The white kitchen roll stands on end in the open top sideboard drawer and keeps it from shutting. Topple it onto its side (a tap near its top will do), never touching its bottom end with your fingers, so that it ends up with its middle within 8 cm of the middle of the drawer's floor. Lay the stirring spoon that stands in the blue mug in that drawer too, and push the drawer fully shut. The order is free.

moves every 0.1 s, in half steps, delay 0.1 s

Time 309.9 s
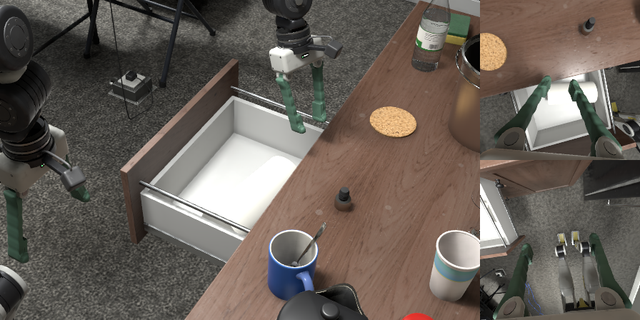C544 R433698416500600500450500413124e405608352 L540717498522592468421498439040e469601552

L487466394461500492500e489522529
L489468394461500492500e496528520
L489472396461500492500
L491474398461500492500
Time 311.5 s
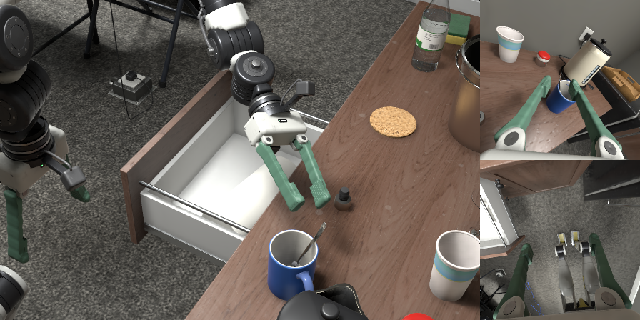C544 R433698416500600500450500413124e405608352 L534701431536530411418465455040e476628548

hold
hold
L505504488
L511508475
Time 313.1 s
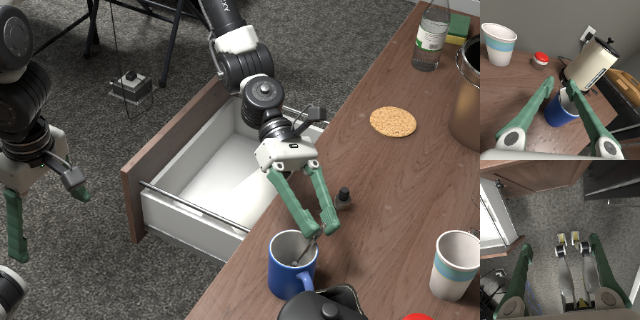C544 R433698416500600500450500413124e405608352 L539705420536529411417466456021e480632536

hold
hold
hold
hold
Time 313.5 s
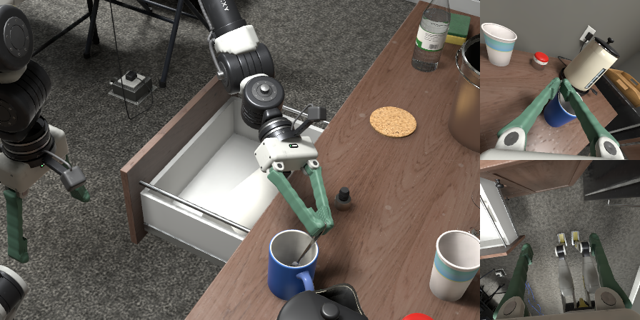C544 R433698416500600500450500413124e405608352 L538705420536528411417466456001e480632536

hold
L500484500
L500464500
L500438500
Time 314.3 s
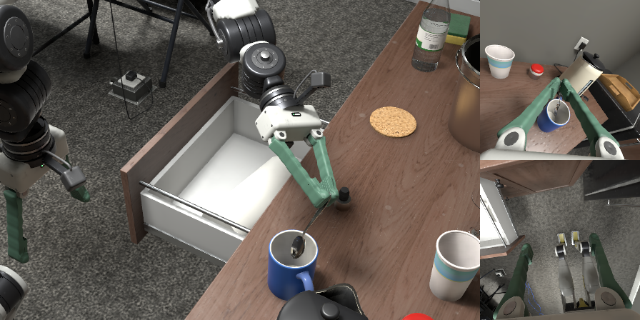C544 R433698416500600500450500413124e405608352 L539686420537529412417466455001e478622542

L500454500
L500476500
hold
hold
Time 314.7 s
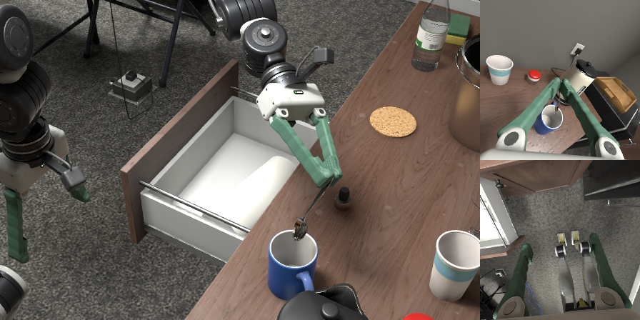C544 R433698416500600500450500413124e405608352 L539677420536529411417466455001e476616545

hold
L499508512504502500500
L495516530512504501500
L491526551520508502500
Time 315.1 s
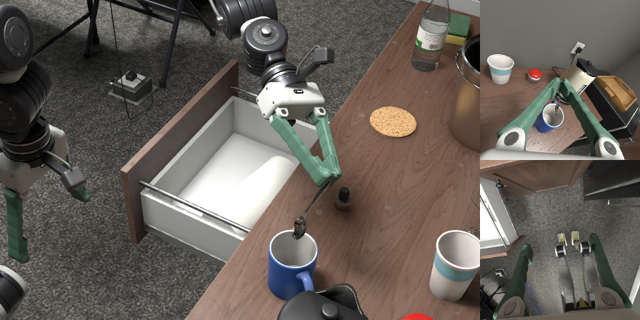C544 R433698416500600500450500413124e405608352 L538678422535531412417467455001e476616546

L485532567526512501500
L483540581532514501500
L483542587536516504500
L482544589536516504500
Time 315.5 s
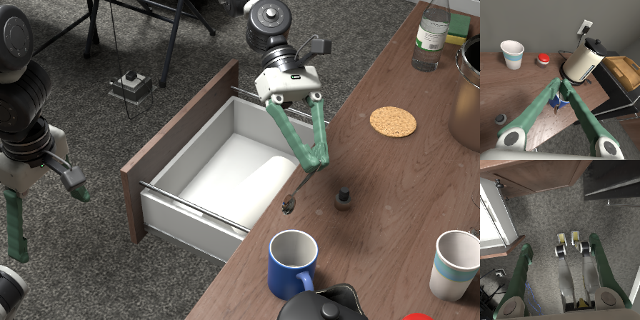C544 R433698416500600500450500413124e405608352 L535685437528548417413475457001e471611553

L482544589536516502500
L484546589538516502500
L484544589538516502500e491458493
L484544589536516502500e493458487
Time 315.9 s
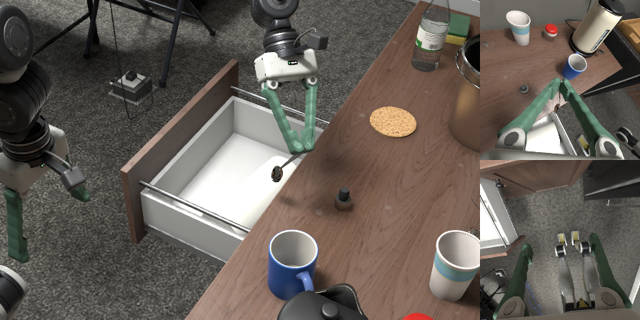C544 R433698416500600500450500413124e405608352 L532695456518569430409485462001e467605557

L484544589536516502500e496460481
L482546591538516504500e501466476
L482548591538516502500e503468472
L484550591538516502500
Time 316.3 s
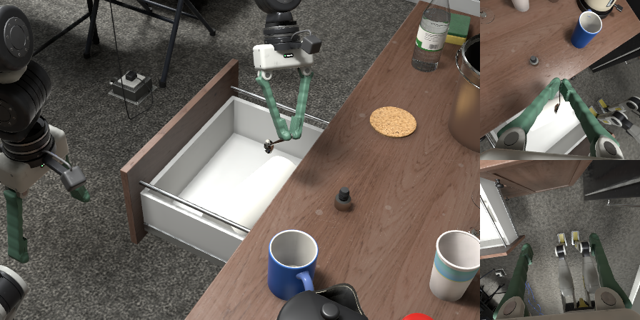C544 R433698416500600500450500413124e405608352 L528704475509585448405492470001e466598554

L484554591536516502500
L480560590536516502500
L480564590536516502500
L481568586536514502500
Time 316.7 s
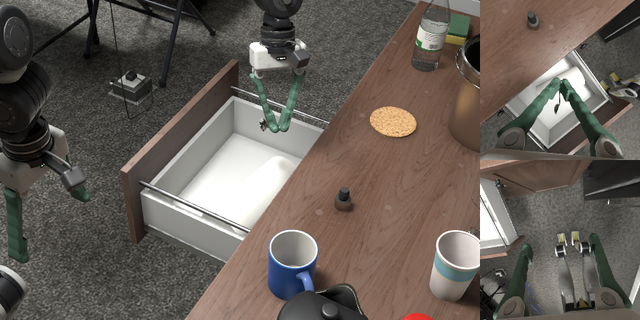C544 R433698416500600500450500413124e405608352 L524716494503595470402497480001e468593548

L481572584534514502500
L481576580532514501500
L482582575530512501500
L481586568528512501500e527546469
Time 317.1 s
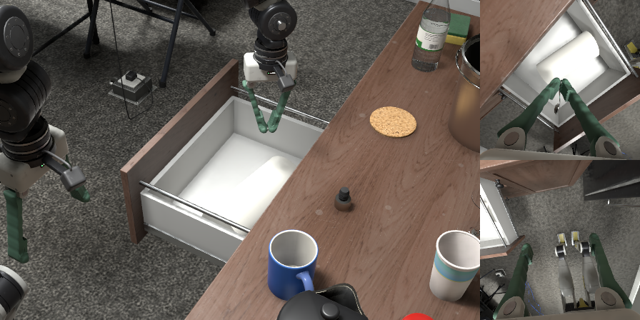C544 R433698416500600500450500413124e405608352 L520732512500600494400499490001e472595539

L479586566526512501500e527558477
L477588562522508500500e525560476
L474592554516506500500e519566490
L473596545510504499500e513576507
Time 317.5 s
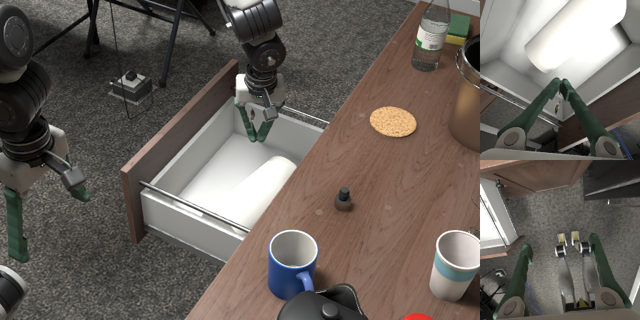C544 R433698416500600500450500413124e405608352 L515751526499599511400499497001e478607533

L472598539506504499500
L472598533
L471594527
L475576524
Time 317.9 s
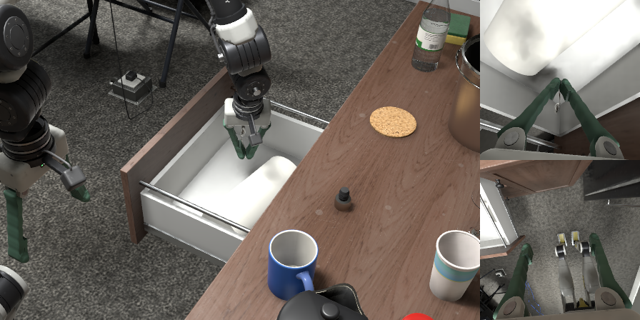C544 R433698416500600500450500413124e405608352 L509773534499599516400499500001e481624533

L482558518500500498500
L487542513
L491532507
L493526505
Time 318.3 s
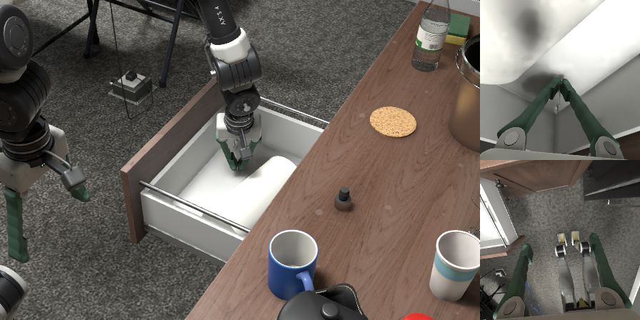C544 R433698416500600500450500413124e405608352 L505785538500599516400500500001e481635533

L493524505
L493516505
hold
hold
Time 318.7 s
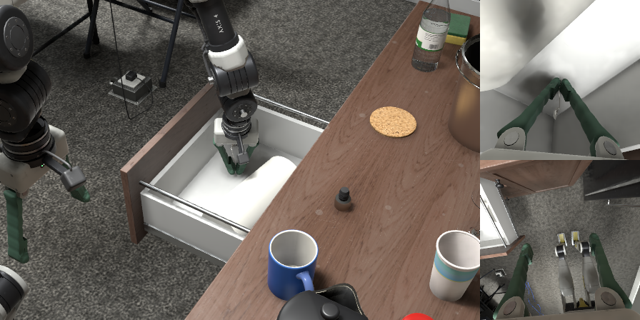C544 R433698416500600500450500413124e405608352 L504789539500599516400500500001e481639533

L500500500
L500500500500500500518
hold
hold
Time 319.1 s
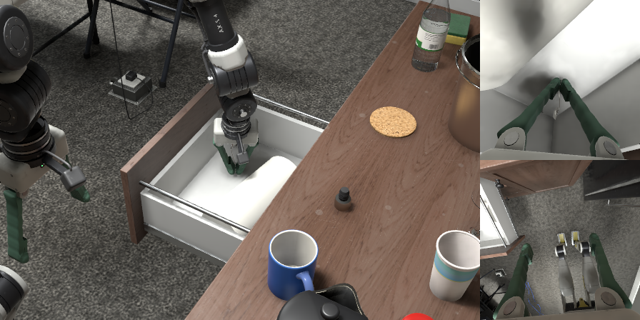C544 R433698416500600500450500413124e405608352 L504789539500599516400500500001e481639533

hold
hold
hold
hold
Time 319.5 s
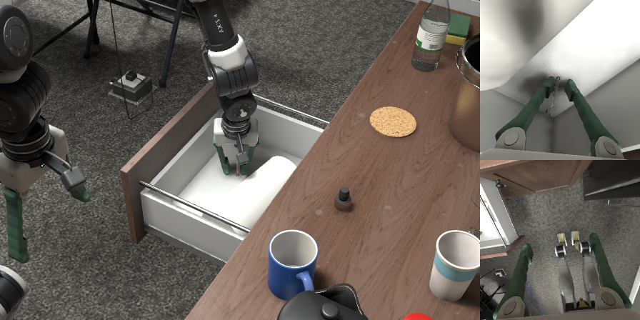C544 R433698416500600500450500413124e405608352 L504789539500599516400500500024e481639533

hold
L506484497
L511464495
L517436490
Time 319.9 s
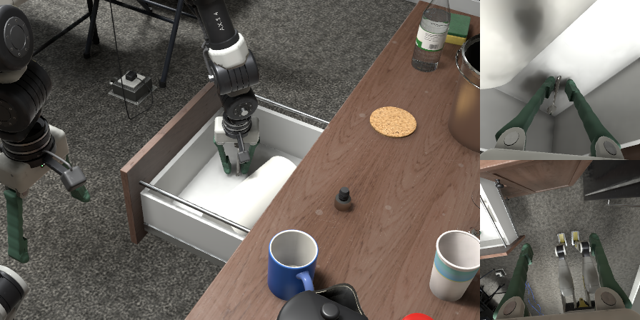C544 R433698416500600500450500413124e405608352 L505786538500599516400500500024e481638533

L521414488
L526398485
L523394488500500500476
L515396494496506498500
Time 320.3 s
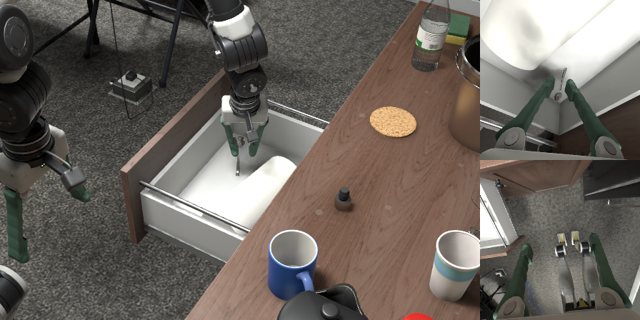C544 R433698416500600500450500413124e405608352 L509767535501599515400501500024e480624536

L502400502495512493500
L489412509495516489500
L479428512495520487500
L474438513493522487500e453436549
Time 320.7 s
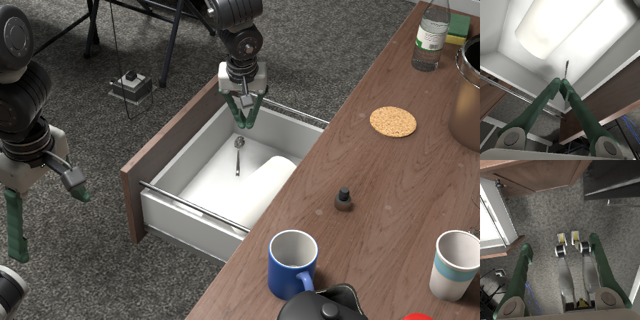C544 R433698416500600500450500413124e405608352 L509747536508599511401507509000e473606547

L468444519493522487500e454428531
L457448524491522487500e452424521
L449454529491522487500e450430521
L440466536492522485500e444450536
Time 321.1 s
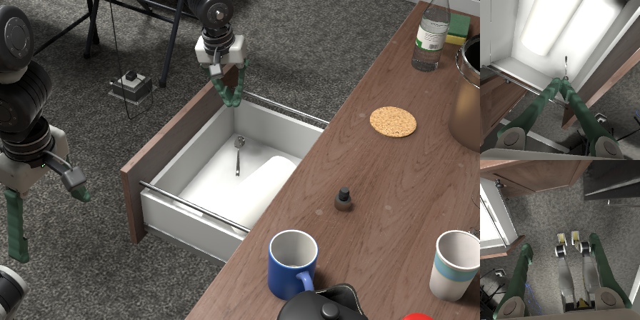C544 R433699416499600500450500413124e405608352 L501735540520598503405518525000e462591556

L434478537492522485500e438468552
L423494540491522487500e449482545
L423502542491522487500e464492532
L425514542491522487500e467512543
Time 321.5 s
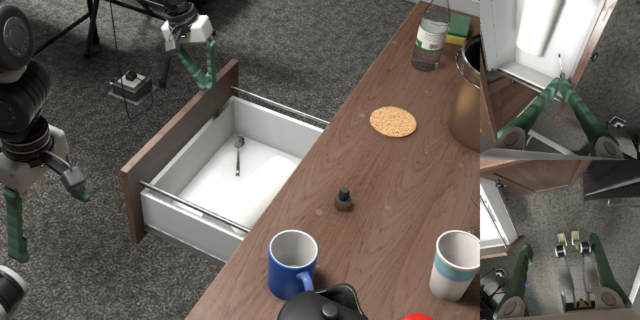C544 R433698416500600500450500413124e405608352 L486731548530595493413530538000e450583564

L436546535492524485500e473558565
L453576527490526483500e482596576
L478588514492522485500
L498580500493516487500
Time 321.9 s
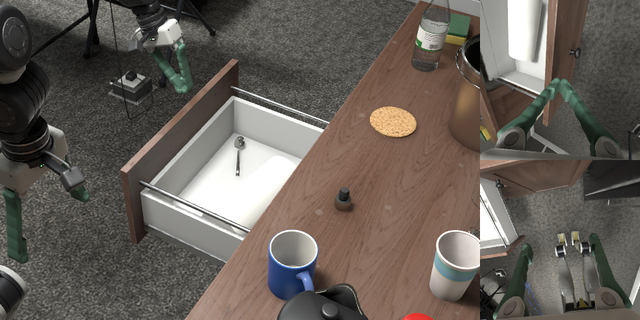C544 R433698416500600500450500413124e405608352 L474742555538591481425542550000e445593576

L509560491
L513538489500504498500
L511516495
L504504498
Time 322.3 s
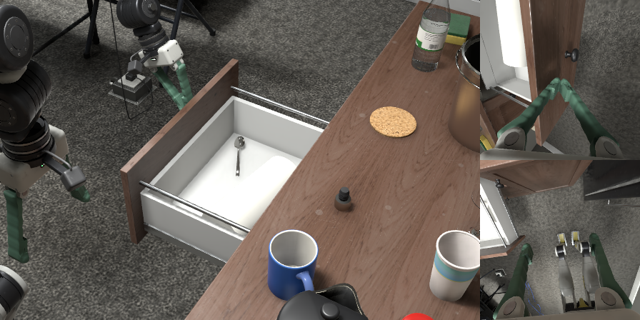C544 R433698416500600500450500413124e405608352 L476754554540588476430547554000e443609584

L500500500
hold
hold
L500500498500500498500
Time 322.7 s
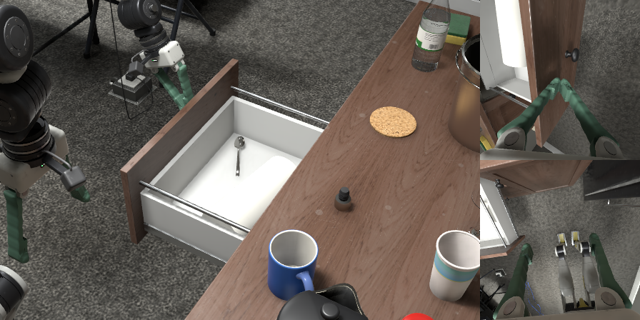C544 R433698416500600500450500413124e405608352 L477754554540588476430546554000e443610584

L502500496
L509500495498500498500
L515500494
L519500490498500498500
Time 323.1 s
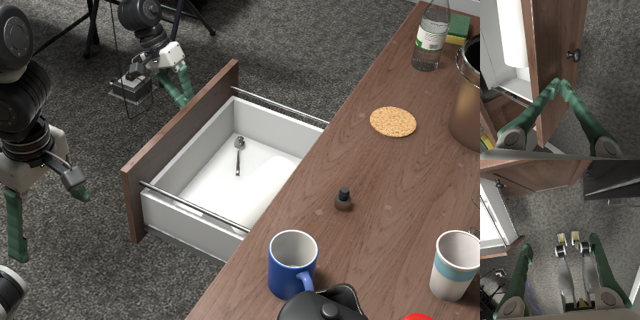C544 R433698416500600500450500413124e405608352 L478754553541588476430548554000e443611584

L528498483498500496500
L541498476497500494500
L547498473497500492500
L551498471497502492500
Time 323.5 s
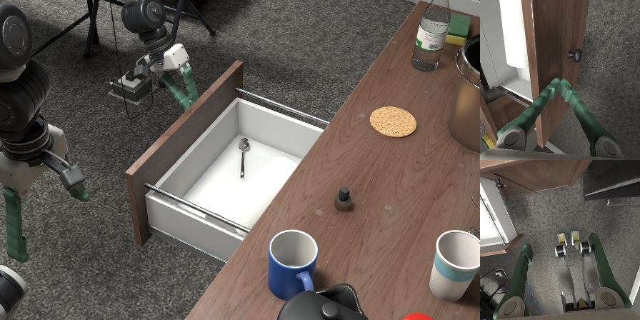C544 R433698416500600500450500413124e405608352 L481754551543587475431549553000e443612585

L554498470495502491500
L560498464495502489500
L564496463495502489500
L566496463495502489500
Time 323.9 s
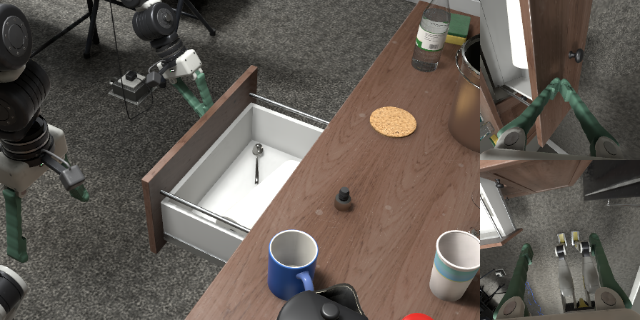C544 R432698416500600500450500413124e405608352 L491754545548584473434554552000e443616586

L567496461493500489500
L566496463493500489500
L566494463493502489500
L566494463495502487500
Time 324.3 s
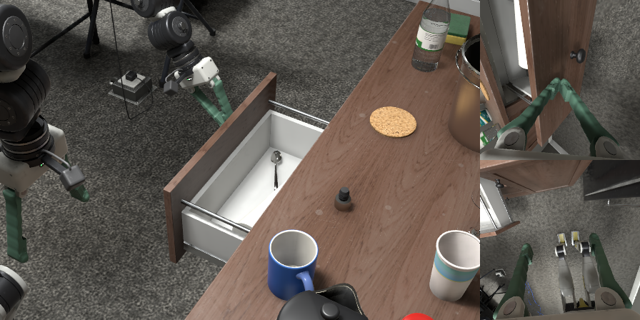C544 R433698416500600500450500413124e405608352 L502754539552580470438560550000e442622587

L569494461495500487500
L569494461495500489500
L566492463493502489500
L566492463493502487500
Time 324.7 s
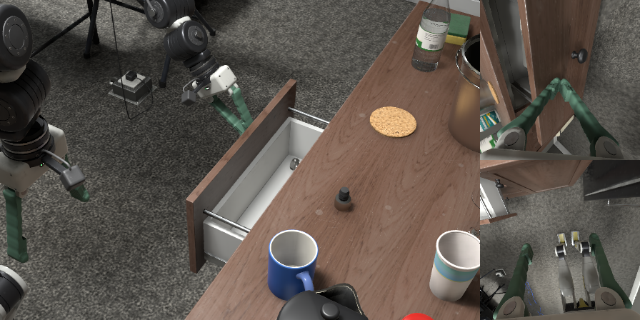C544 R433698416500600500450500413124e405608352 L514755532557576468441565549000e441631589

L566492463495500487500
L568492463495500487500
L568492463493502487500
L568492463493500487500
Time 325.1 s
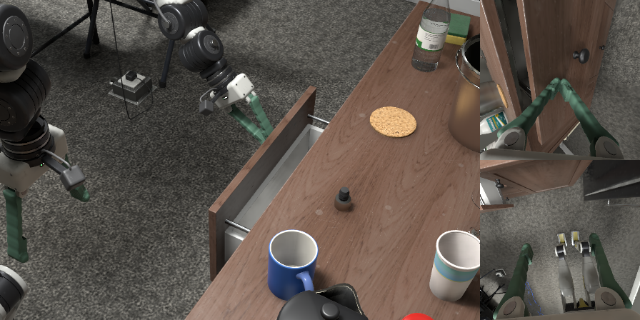C544 R433698416500600500450500413124e405608352 L526755525562571465446570547000e440642588

L566490463495500489500
L566490463495500489500
L566490463495500487500
L564490465495500489500
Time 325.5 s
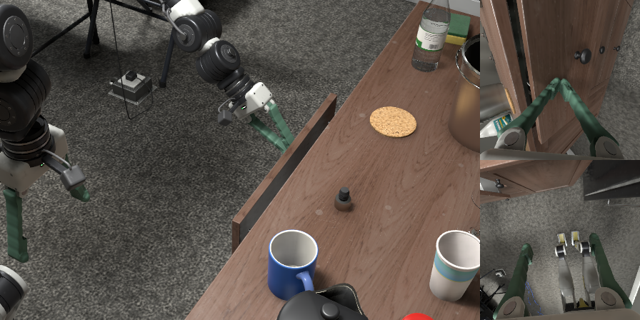C544 R433698416500600500450500413124e405608352 L538755518565566463451575545000e440654585

L560490466495500491500
L553490471
L545490477
L532490483
